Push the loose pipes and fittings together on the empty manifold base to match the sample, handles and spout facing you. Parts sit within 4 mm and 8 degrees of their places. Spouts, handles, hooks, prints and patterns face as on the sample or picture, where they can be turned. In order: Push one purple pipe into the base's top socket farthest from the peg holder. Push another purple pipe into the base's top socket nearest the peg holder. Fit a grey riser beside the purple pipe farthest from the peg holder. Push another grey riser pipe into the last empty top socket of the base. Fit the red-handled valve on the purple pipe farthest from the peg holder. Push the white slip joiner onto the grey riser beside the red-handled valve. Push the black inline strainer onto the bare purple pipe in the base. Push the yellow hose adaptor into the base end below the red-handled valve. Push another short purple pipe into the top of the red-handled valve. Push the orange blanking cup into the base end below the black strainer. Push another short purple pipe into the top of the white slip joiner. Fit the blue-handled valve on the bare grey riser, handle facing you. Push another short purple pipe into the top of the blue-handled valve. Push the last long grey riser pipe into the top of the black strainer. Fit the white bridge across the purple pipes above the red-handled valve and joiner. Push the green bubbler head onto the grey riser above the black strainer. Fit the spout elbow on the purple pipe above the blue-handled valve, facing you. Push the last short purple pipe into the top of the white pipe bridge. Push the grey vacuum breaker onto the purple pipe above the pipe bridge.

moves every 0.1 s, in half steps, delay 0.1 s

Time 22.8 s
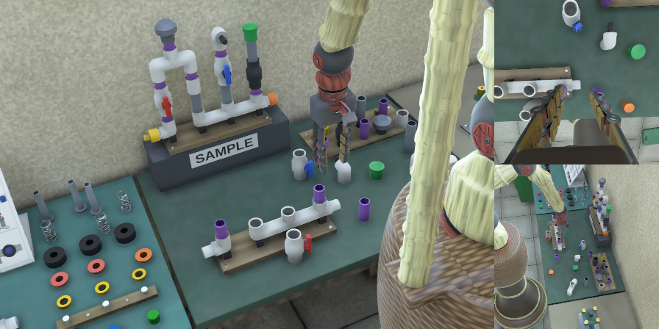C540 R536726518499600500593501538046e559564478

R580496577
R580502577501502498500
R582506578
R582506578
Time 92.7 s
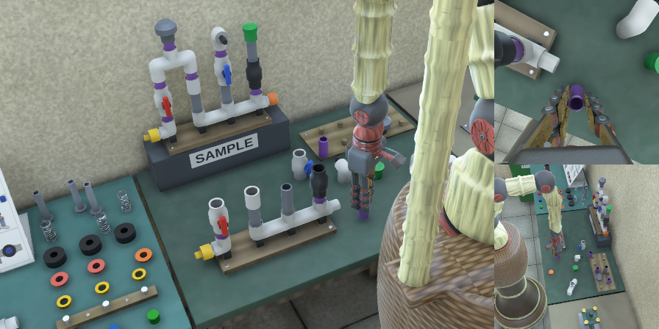C540 R551756509500600500563500578024e556581499

R486428488
R482442480
R479450478
R478452479
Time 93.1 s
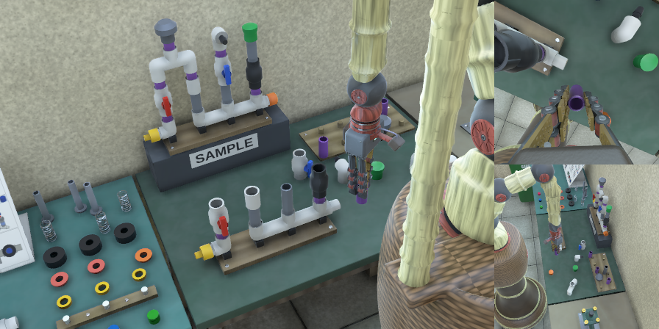C540 R548742507500600500563500578024e552568496

R477464477
R477474477
R477480477
R479480478
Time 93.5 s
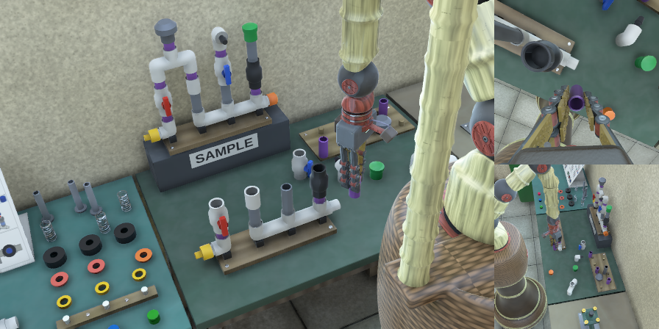C540 R542734504501600500562499578024e548561492

R477480477
R469476471
R446468455499498502500
R424460444
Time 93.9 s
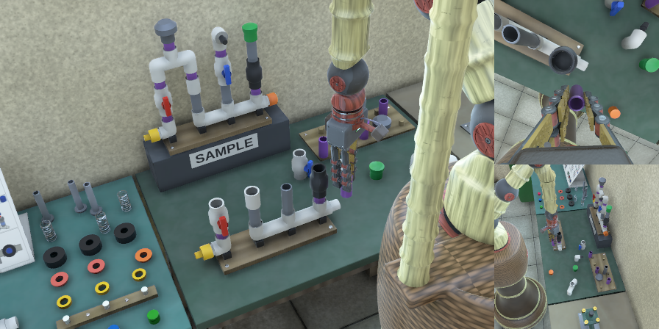C540 R536729499501600500563499578024e543556484

R412458440
R409458445
R403458453
R400456461
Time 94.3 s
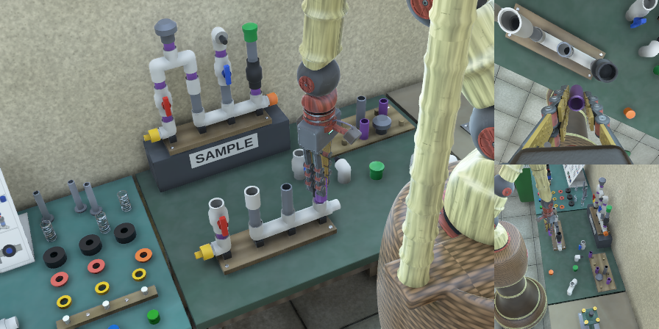C540 R517721488501600501562499579024e536550468

R399456470
R397456479e486494454
R393458488499498502500e485500465
R391460494
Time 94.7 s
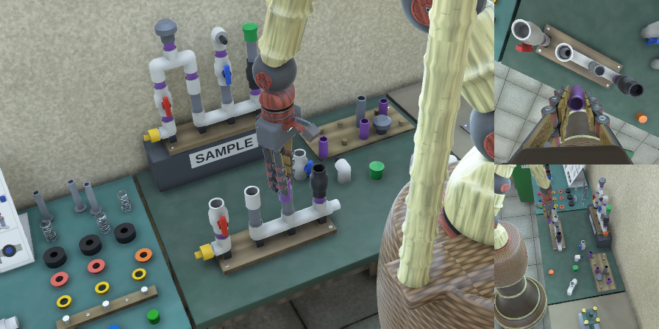C540 R499713483501600500562499579024e534548459

R394462498
R400474500499500502500
R404488501
R418508501
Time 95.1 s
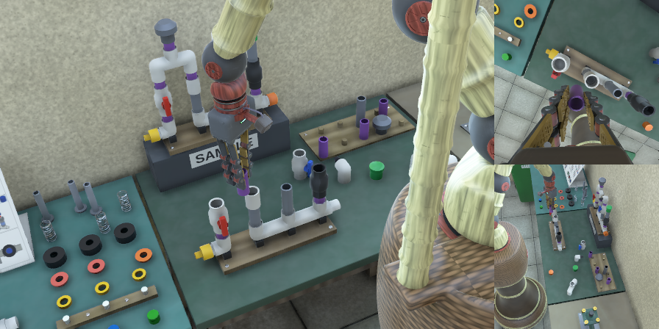C540 R474706482501600500561500579024e526552455

R447528499
R474534499
R494522498
hold
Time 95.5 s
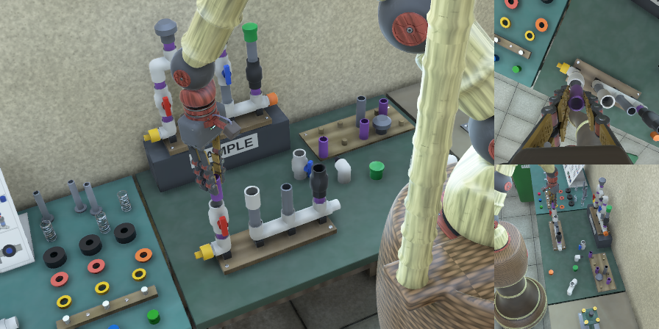C540 R464711482501600500561500579024e520558456

hold
hold
hold
R502506501
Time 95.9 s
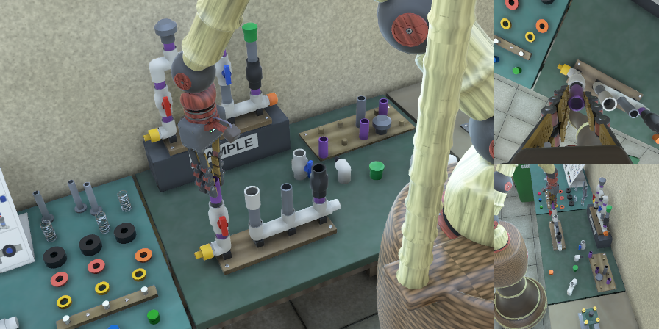C540 R464711482500600500561500579024e520557456

R500514503
R502520501
R503520500
R505524496
